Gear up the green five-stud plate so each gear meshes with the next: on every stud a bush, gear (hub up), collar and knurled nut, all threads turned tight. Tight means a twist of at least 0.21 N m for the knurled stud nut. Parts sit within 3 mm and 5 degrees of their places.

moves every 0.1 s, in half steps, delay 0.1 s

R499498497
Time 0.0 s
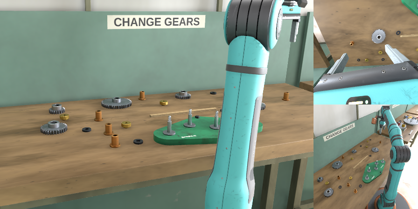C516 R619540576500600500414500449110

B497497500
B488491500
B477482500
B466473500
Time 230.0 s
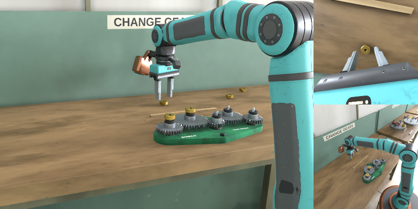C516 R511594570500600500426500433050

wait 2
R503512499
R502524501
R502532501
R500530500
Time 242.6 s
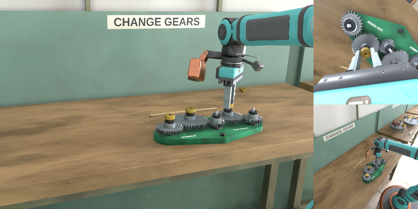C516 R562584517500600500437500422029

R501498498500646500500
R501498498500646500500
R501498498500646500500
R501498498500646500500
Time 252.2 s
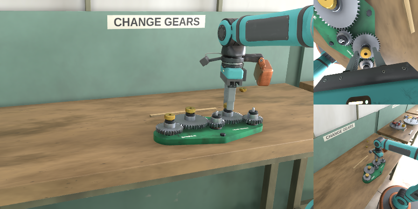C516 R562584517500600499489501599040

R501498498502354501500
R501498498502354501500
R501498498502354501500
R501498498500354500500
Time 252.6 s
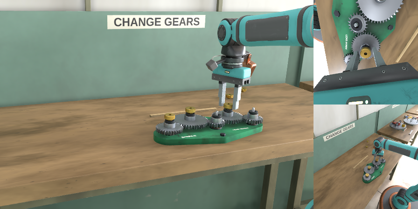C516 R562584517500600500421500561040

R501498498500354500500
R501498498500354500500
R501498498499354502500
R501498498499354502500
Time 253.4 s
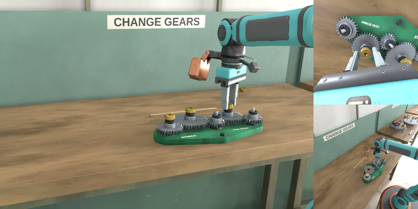C516 R562584517500600500451500413040

R501498498499354502500
R501498498500354500500
R503498499500354500500
R501500498500356500500
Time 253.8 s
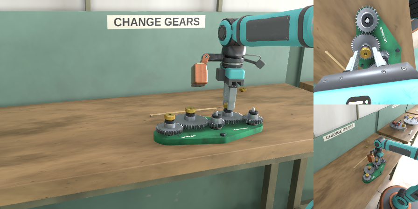C516 R562584517500600500519500402040

R501498498498356499500
R500498500498354499500
R500498500500354500500
R501498498500356500500
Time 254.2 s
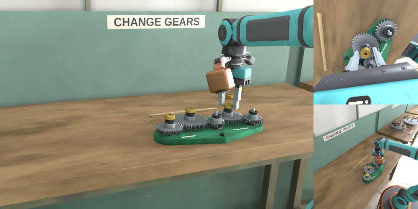C516 R562584517500600500589500454040

R501498498500390500500
R501498498500434500500
hold
hold
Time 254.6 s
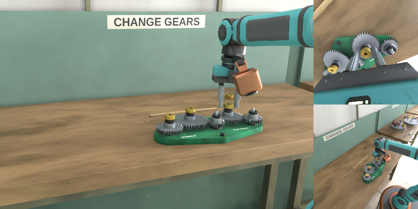C516 R562584517499600500600501507040

hold
hold
R501498498501512498460
R501498498500528500500
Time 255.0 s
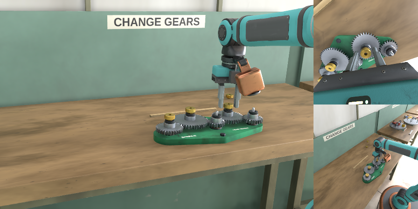C516 R562584517500600500599500511040

R501498498500564500500
R501498498500600500500
R501498498500628500500
R501498498500640500500
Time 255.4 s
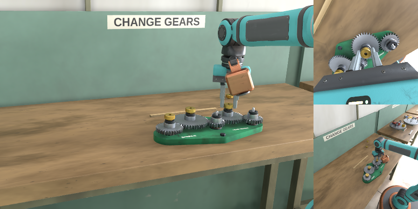C516 R562584517500600500594500466029

R501498498500644500500
R501498498500644500500
R501498498500646500500
R501498498500646500500
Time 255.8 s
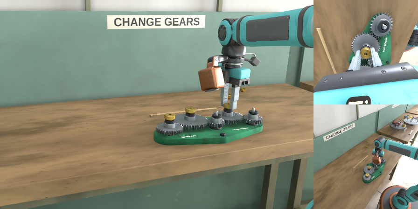C516 R562584517500600500541500409029

R501498498500646500500
R501498498500646500500
R501498498500646500500
R501498498500646500500
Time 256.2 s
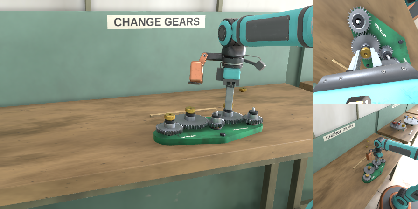C516 R562584517500600500472500404029

R501498498500646500500
R501498498500646500500
R501498498500646500500
R501498498500646500500
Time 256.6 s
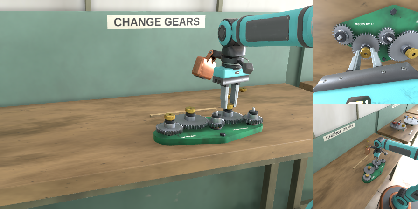C516 R562585517500600500407500462029

R501498498500646500500
R501498498500646500500
R501498498500646500500
R501498498500646500500
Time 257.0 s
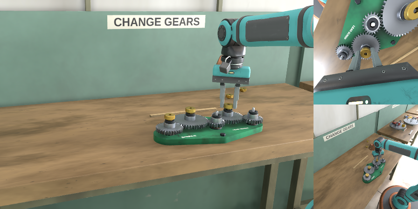C516 R562585517500600500405500531029

R503498499500646500500
R503498499500646500500
R503498499500648500500
R503498499500648500500
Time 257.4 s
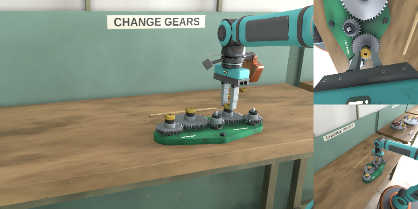C516 R562585517500600500466500594029

R501498498500646500500
R501498498500646500500
R501498498500646500500
R501498498500646500500
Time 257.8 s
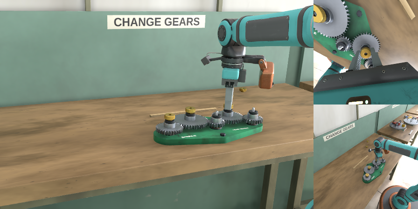C516 R562585517500600500545500589029

R501498498500626500500
R501498498500584500500
R501498498500538500511
R501498498500502500500
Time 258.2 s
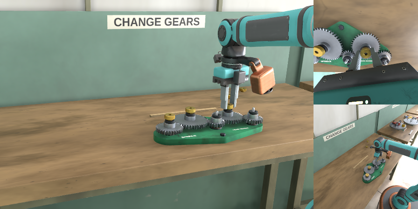C516 R562585517500600500584500555029

R501498498500464500500
R503498499500420500500
R503498499500384500500
R501498498500362500500
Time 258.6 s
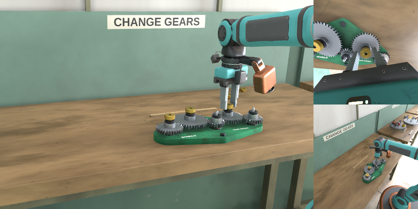C516 R562585517500600500562500578040

R501498498500354500500
R501498498500350500500
R501498498500350500500
R501498498502348501500
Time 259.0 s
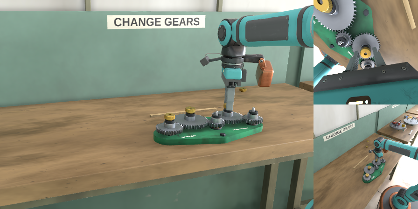C516 R562585517500600499486501599040

R501498498502348501500
R501498498502348501500
R501498498500350500500
R501498498500350500500
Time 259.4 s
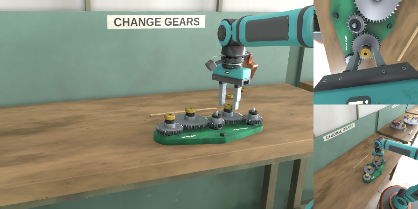C516 R562585517500600500423500564040

R501498498500350500500
R501498498500350500500
R501498498499350502500
R501498498499348502500
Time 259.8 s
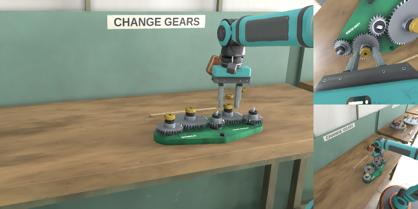C516 R562585517501600500401501487040

R501498498499348502500
R501498498500348500500
R501498498500350500500
R501498498500350500500
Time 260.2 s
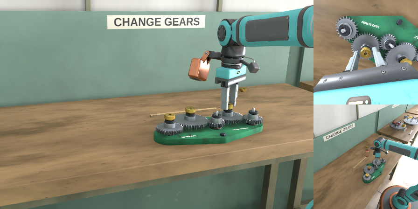C516 R562585517500600500443500418040

R501498498499350502500
R501498498499350502500
R503500499500370500500
R503500499500414500500
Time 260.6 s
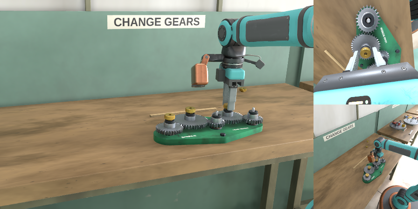C516 R562585517500600500522500402040

R501498498500456500500
hold
hold
hold
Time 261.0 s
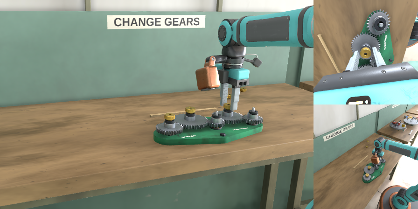C516 R562585517500600500548500412040

hold
R501498498500512500460
R501498498500528500500
R501498498500564500500
R503500499500600500500
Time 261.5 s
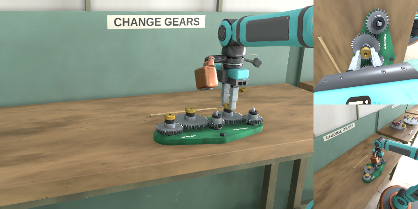C516 R562585517500600500540500408029

R503500499500626500500
R503500499500640500500
R503498499500644500500
R501498498500646500500
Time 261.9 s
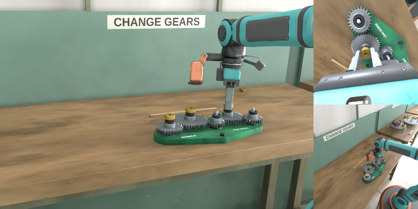C516 R562585517500600500474500403029

R501498498500646500500
R501500498500646500500
R501500498500644500500
R501498498500644500500
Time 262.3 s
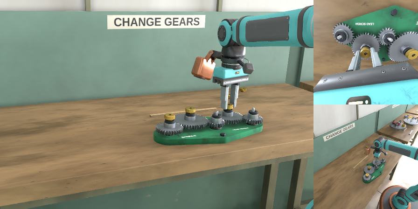C516 R562585517500600500408500460029

R501498498500646500500
R501500498500646500500
R501500498500646500500
R501500498500646500500
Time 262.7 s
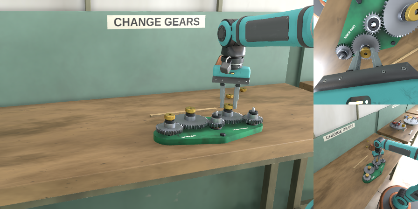C516 R562585517500600500408500538029

R501498498500646500500
R501498498500646500500
R501498498500642500500
R501498498500628500500
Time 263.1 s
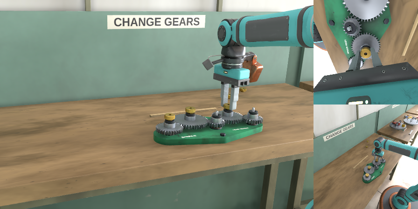C516 R562585517500600500463500593029

R501500498500608500500
R501498498500584500500
R501498498500564500500
hold
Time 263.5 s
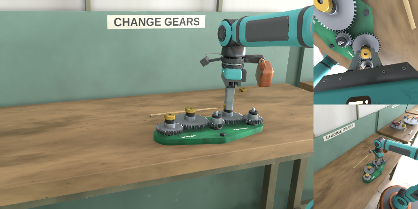C516 R562585517500600500511500599029

R501498498500520500500
hold
hold
hold
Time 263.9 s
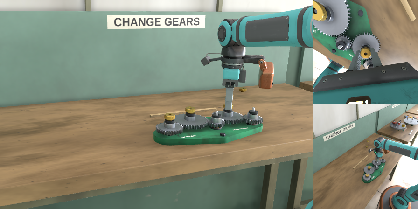C516 R562585517500600500522500597029

hold
R501498498500518500500
R501498498500530500500
R501498498500530500500
hold
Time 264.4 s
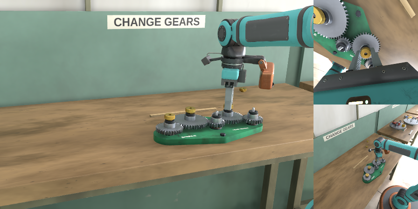C516 R562585517500600500533500595029

hold
hold
hold
hold
R501498498500502500521
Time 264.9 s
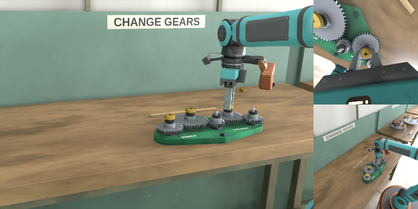C516 R562585517500600500536500593029

hold
hold
hold
hold
hold
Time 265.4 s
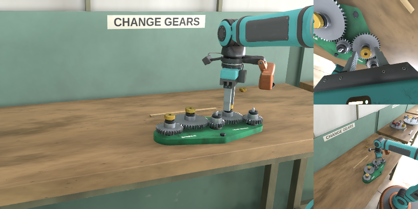C516 R562585517500600500536500593050

R501484498
R502468501500494500500
R506448513500472500500
R512440529500444500500
R522450554500422500500
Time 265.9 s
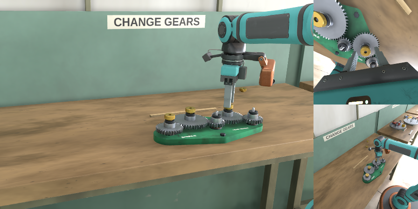C516 R562581517500600500532500595050

R528470571500412500500
R533490586500408500500
R535502591502406501500
R535506591502406501500
